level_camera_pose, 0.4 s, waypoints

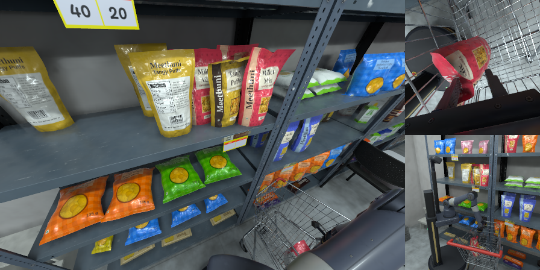R 543 883 164, -17 98 -8, 89 19 41, 50. Base. Head 13 38. Camera 1580, 0 61 79, 100 0 0
R636721291483598492589519541050 B500500500 E500500

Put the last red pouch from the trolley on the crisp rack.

R636722291469594486586534539047 E499500
